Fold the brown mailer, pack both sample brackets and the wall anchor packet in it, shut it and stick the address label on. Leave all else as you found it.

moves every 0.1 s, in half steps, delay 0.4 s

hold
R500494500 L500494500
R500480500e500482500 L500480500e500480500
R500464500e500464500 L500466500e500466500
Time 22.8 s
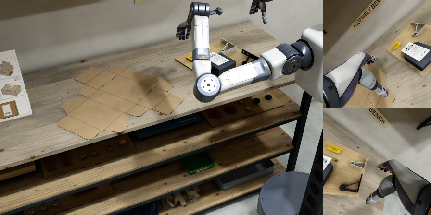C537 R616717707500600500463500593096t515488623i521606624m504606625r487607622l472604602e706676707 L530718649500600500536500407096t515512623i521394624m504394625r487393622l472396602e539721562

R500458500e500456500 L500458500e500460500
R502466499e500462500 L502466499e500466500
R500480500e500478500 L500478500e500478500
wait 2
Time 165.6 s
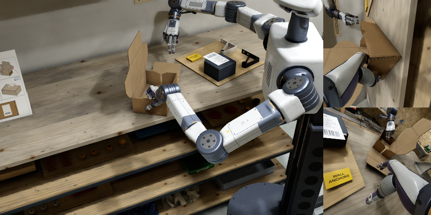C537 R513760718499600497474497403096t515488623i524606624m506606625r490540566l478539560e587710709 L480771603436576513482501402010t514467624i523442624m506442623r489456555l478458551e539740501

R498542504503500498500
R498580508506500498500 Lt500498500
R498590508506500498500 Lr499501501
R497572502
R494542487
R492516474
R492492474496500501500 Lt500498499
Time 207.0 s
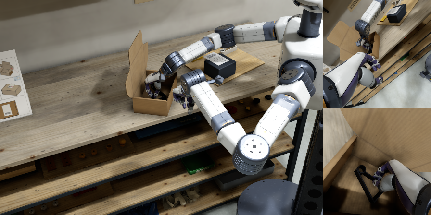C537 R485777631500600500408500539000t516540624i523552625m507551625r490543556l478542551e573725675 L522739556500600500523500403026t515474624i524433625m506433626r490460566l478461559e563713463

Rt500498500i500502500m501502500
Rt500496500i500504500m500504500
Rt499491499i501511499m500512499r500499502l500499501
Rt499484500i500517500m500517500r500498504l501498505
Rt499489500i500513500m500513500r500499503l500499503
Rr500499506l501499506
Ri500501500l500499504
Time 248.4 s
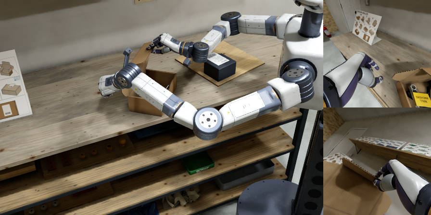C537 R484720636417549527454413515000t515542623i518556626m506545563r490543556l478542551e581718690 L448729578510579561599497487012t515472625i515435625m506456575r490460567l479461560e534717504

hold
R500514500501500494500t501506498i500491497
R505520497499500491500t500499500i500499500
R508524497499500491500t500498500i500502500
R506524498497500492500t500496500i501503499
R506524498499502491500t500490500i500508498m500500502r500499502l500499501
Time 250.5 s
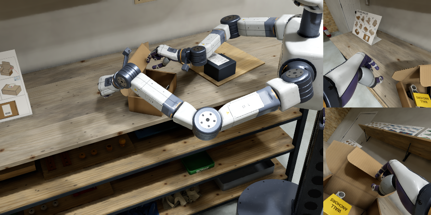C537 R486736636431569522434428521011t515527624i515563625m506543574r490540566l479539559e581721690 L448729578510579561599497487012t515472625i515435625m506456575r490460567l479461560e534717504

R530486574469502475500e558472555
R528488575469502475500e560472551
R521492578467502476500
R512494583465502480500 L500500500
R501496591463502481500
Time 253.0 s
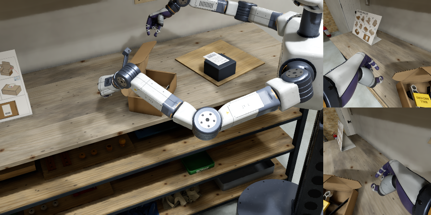C537 R485729695473579445412503548012t515528624i515565625m506543574r490540566l479539559e601711710 L448729578510579561599497487012t515472625i515435625m506456575r490460567l479461560e534717504

R493524447499506498500 L524524544501492497500
R489518455500504500500 L516518542500496500500
R487518458 L513518542500498500500
R487518458500502500500e486504490 L513520542500498500500
R488518460e487498492 L512518540500498500500
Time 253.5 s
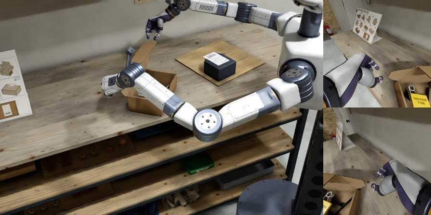C537 R484732689471579445414504551012t515528624i515565625m506543574r490540566l479539559e601712709 L451732583509579561600496491012t515472625i515435625m506456575r490460567l479461560e534718504

R488514460500502500500e486500490 L511514538500498500500
R492510474 L508508526
hold
hold
hold
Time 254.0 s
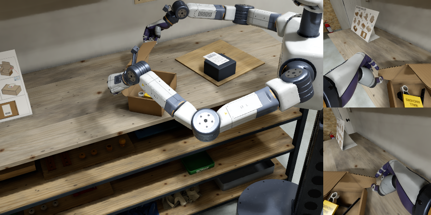C537 R481736678470579446415504553012t515528624i515565625m506543574r490540566l479539559e598713707 L454736594507579561600496493012t515472625i515435625m506456575r490460567l479461560e534721507

R500500500
hold
R500500500
R501498502
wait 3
Rt500504500i500497500 Lt500493500i500504500
hold
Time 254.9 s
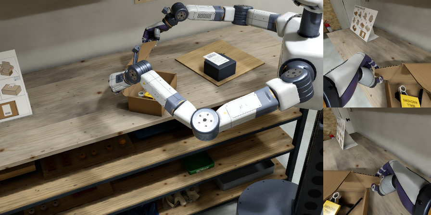C537 R480737676470579446415504553012t515528624i515565625m506543574r490540566l479539559e596714706 L455737596507579561600496494012t515472625i515435625m506456575r490460567l479461560e533722509

Rt500504500 Li500504500
Rt500504500i500497500 Lt500494499i501505500
Lt500495499
Rt500503500i500497500 Lt500495500i501505500
Rt499503500i500497500 Li500505500
Rt499503500i500497500 Lt500497500i500505500
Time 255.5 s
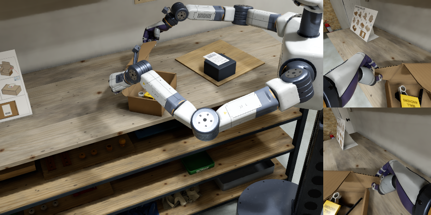C537 R481737676470579446415504553006t515532624i516562625m506543574r490540566l479539559e596713706 L455737596507579561600496494003t515466625i515439625m506456575r490460567l479461560e533722509

Rt500504500i501497500 Lt500496500i501505500
Rt500504500i500496500 Lt500492497i501508497m500500499r500500499l500500499
Rt500504500 L500502500t502484493i503516493m500500497r500500497l500500497
Rt500504500i500496500 Lt503477490i504522489l501500497
Rt500499500 Lt503478490i504521490m500500497r500500497
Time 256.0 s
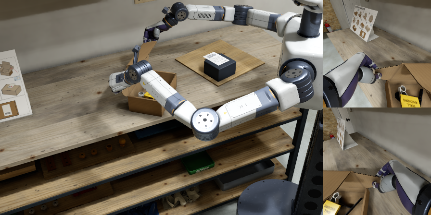C537 R481737676470579446415504553000t515536624i516558625m506543574r490540566l479539559e596713706 L455737596507579561600496494000t515461625i516445626m506456575r490460567l479461560e533722509

Rt501507497i501493497m500500499r500500499 Lm500500497r500500497l501499497
Rt502516493i503485493m500500497r500500497l500500497 Lm500500497
Rt503523490i504480490l501500497 Lm500500497r500500497
R500500500m500500497r500500497 Lm500500497r500500497l500500498
Rm500500497r500500497l501501498
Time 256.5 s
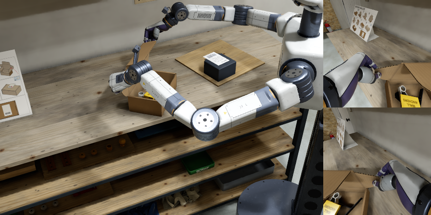C537 R481737676470579446415504553000t515539625i516555626m506543574r490540566l479539559e596713706 L455737596507579561600496494000t515459624i517447625m506456571r490460563l479461557e534722509

R502500499499504498500t503520491m500500497l501500498 L502500499500496500500t503479491m500500497r500499497l500500498
R509500496498516497500m500500497r500500497l500500498 L508500497501484497500e502496489
R517500493497530495500m500500497r500500497l500500498 L518500495501470494500m500500497l500499498
R524500486495536496500 L528500496500464493500
R530500480495536496500m500500497r500501497l500501498 L535500498501464494500m500499498r500499499l500499499
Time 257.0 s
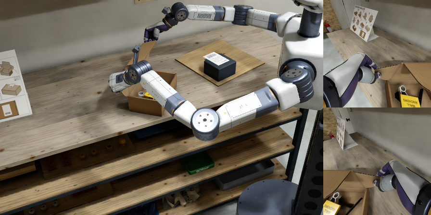C537 R480737676470579446415504553000t515541623i517553625m506544569r490540562l479540556e596714706 L455737596507579561600496494000t515458624i517447625m506456567r490460559l479460553e534722509

R530500473496528498500 L539500505502472496500
R530500466498520497500 L544500512501480497500
R524500457498512497500m500501498r499501499l500501499 L545500521501488497500t506480491r499499499
R519500449497508499500t507517493 L543500529501492497500
R511500445497504499500 L540502538501496497500t508482492r500499499
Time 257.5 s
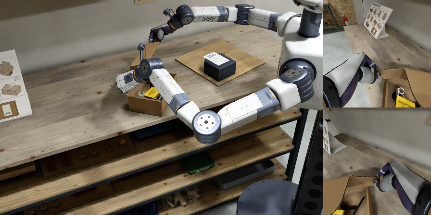C537 R486737674459578453433509574000t513542623i516553625m506544565r490541558l479540553e599713708 L460737595494578562597491521000t513458624i517446625m506456563r490459557l478459551e535723506

R504504449499502498500r500502499 L533504538501498497500
R498504465499500498500 L519506528
Rt502520492 Lt501480491
hold
hold
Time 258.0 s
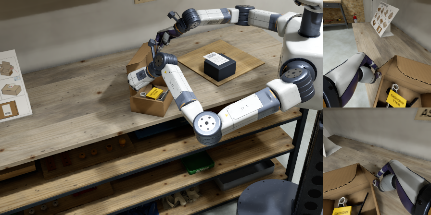C537 R491736665454578457442510581000t516541623i516554625m506545563r490542556l478542551e598714707 L470736599488578561594490531000t517458624i516445626m506455563r490458556l478459551e535725507

R501504483t500510496i502489496 L509506511t500490496i502512495
R506504477t500500499i500499500 L515504512t501500500i500501500
R508502473t500498500i500502500 L519502511t500502500i500498500e499496496
R511500473497498499500t500497500i500503500e497494499 L519500511t500503500i500497500
R511498476t499491500i499508499m500500502r500499502l500499502e497494499 L517500508502506499500t498510500i499492499m500500502r500501502l500501501
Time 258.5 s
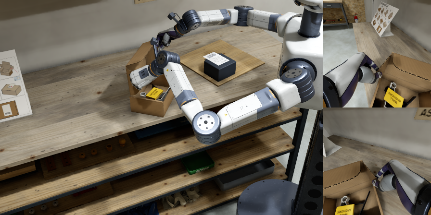C537 R491736663454578458443510581000t518541624i516555625m506545563r490543556l478542551e597715706 L471736601487578561594490533000t518458624i516444626m506455563r490457556l478459551e535725508

R510496479t498489500i499508499m500500504r500496503l500499504 L517498508t497513500i499492499m500500504r500502506l501503503
R504498473t498492500i500507499m500499504r500499505l500499503 L517498515t497509500i499493498m500501504r500501505l501502505
R498498468500500500500t498497500i500503499m500499507r500499503l501499505 L515498526m500501507r500501503
R491500465r500501505 L511500534m500500504r500500502
R487500470i500497500m500501504l501499504 L507500532i501503499m500499504r500500502l500499503
